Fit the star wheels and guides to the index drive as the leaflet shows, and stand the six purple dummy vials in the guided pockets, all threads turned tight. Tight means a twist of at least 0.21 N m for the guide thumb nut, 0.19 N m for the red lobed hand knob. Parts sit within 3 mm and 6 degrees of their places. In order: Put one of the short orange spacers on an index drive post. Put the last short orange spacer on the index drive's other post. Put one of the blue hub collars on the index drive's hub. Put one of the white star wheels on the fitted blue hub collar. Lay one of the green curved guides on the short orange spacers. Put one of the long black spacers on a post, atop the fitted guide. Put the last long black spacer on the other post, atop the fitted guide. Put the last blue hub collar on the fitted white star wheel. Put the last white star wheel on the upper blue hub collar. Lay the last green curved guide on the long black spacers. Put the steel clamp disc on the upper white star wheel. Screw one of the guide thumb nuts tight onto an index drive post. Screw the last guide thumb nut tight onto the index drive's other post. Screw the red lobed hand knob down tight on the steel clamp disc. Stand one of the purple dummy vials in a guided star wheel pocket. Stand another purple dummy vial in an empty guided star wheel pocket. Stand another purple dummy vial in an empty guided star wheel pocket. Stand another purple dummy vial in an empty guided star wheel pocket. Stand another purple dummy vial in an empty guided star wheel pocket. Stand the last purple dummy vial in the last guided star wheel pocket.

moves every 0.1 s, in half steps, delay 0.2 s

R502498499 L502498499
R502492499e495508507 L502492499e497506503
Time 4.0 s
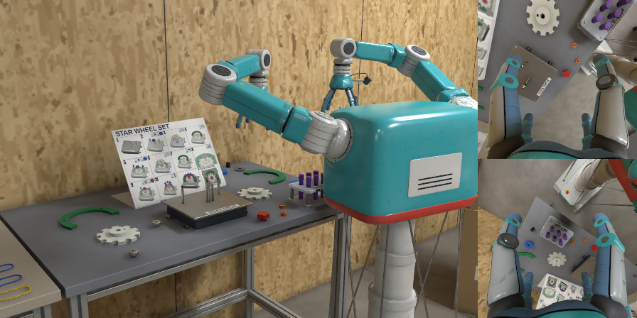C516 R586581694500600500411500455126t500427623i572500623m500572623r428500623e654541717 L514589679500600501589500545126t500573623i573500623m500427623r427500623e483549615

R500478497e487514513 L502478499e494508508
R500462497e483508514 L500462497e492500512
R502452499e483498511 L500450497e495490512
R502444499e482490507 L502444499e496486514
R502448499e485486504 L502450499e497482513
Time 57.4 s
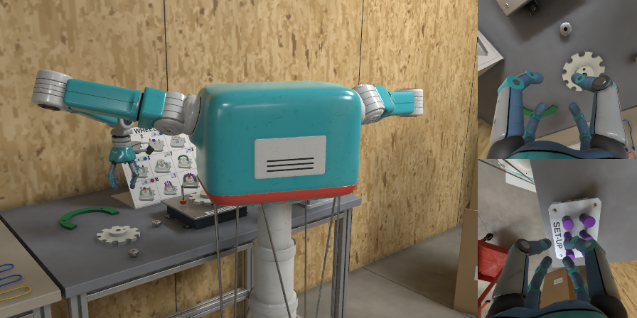C516 R569630693500600500525500597030t500478623i522500623m500521623r478500623e641573681 L402633646500600499585499448059t500537623i537500623m500464623r464500623e376550585

L418528541502466501500
L417528542502466501500
L417528542500466503500
L418528541499466502500
L418528541500468500500
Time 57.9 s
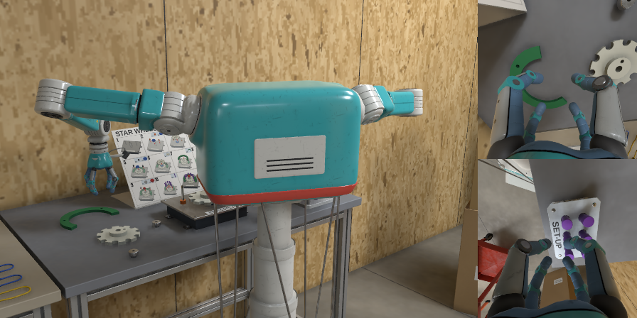C516 R569630694500600500525500597030t500478623i522500623m500521623r478500623e641573681 L377642659500600500598500479059t500537623i537500623m500464623r464500623e375558593

L420528539502468501500
L426532537500470503500
L438534531500474503500
L464532518502486501500
L486526505502496501500
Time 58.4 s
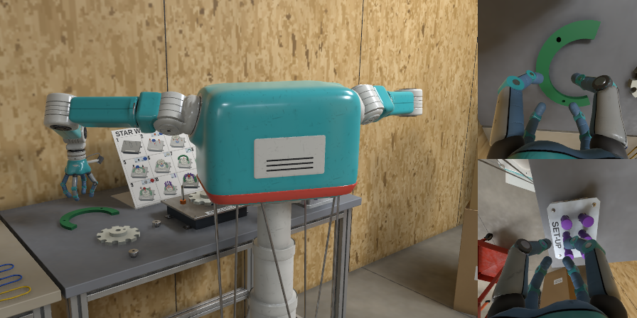C516 R569630694500600500525500597030t500478623i522500623m500521623r478500623e641573681 L358650669501600499600499506059t500537623i537500623m500464623r464500623e377570606

L498516499
L501506498
hold
L500498500
hold
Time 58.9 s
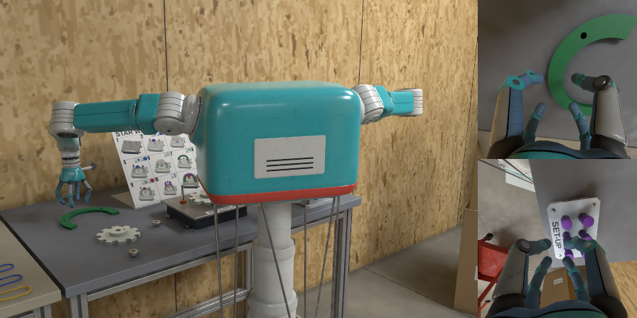C516 R569630694500600500525500597030t500478623i522500623m500521623r478500623e641573681 L355655671500600500600500510059t500537623i537500623m500464623r464500623e377573608

hold
L503508502
L504520505500498500500
L504534505
L503538502
L503532500
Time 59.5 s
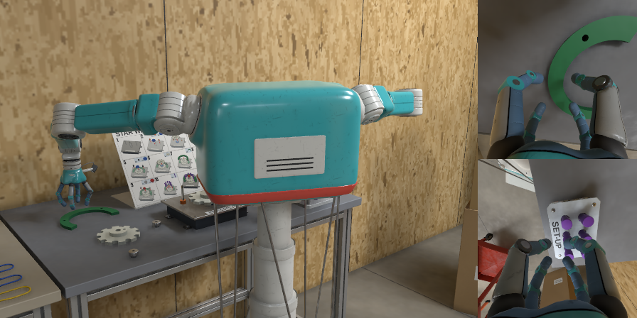C516 R569630694500600500525500597030t500478623i522500623m500521623r478500623e641573681 L355658672500600500599500511059t500537623i537500623m500464623r464500623e378576610

L501520498t500496500i496500500m500504500r504500500
L501508498t500488500i488500500m500511500r512500500
L500504497t500492499i489500498m500511498r511500498
Lt500481493i472500489m500527489r527500489
L501504496t500473485i461500477m500538477r537500477
